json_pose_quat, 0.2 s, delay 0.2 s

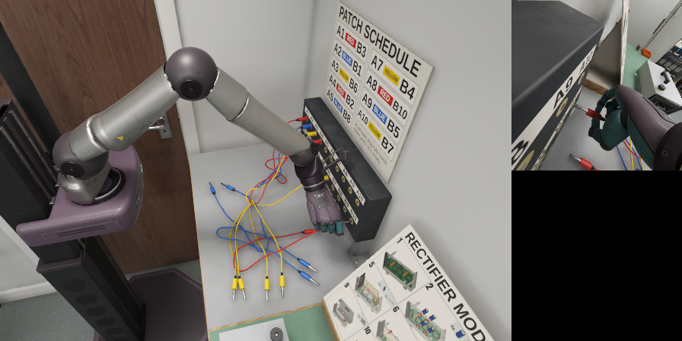R 662 -171 114, 26 0 -96, -1 -100 0, 1, tips 18 35 106, 20 58 108, 6 45 62, -10 43 56, -22 42 51. Base. Camera 346 -642 836, 15 71 -69, 98 -22 -1
{"arm": {"position": [0.662, -0.171, 0.114], "rotation": [0.001, 0.991, -0.005, 0.132], "gripper": 0.001, "thumb": [0.018, 0.035, 0.106], "index": [0.020, 0.058, 0.108], "middle": [0.006, 0.045, 0.062], "ring": [-0.010, 0.043, 0.056], "little": [-0.022, 0.042, 0.051]}, "base": [0.000, 0.000, 0.000]}

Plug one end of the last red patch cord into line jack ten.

{"arm": {"position": [0.670, -0.171, 0.116], "rotation": [0.001, 0.991, -0.005, 0.136], "gripper": 0.000, "thumb": [0.020, 0.051, 0.096], "index": [0.021, 0.043, 0.098], "middle": [0.006, 0.045, 0.063], "ring": [-0.010, 0.044, 0.055], "little": [-0.021, 0.041, 0.051]}}
